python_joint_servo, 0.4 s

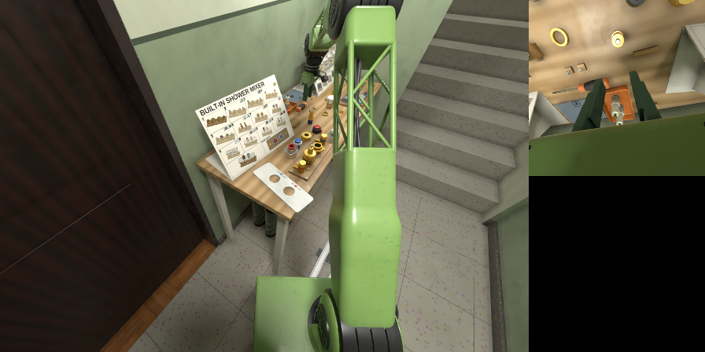R joints 0 45 75 0 59 -57, 1004 6 125, 1 0 -100, -84 54 -1, 40. Torso joints 573. Camera 17 197 641, 66 2 -75, 3 -100 0
arm.servo_j([-0.006, 0.787, 1.310, 0.001, 1.037, -0.989])
arm.gripper.move(0.040)
torso.move(0.573)

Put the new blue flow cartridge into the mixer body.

arm.servo_j([0.029, 0.754, 1.441, -0.001, 0.945, -1.022])
